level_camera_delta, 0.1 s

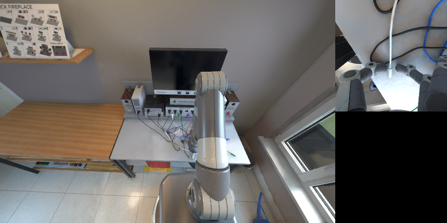R 211 914 380, 8 100 0, 36 -3 93, 19, tips 0 -22 157, 30 123 159, 0 21 160, -30 125 157. Base. Camera 921, 0 74 68, 100 0 0

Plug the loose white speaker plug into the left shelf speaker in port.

R500500500500500500497t500503501i500502498m500496500r500499500 B500500500
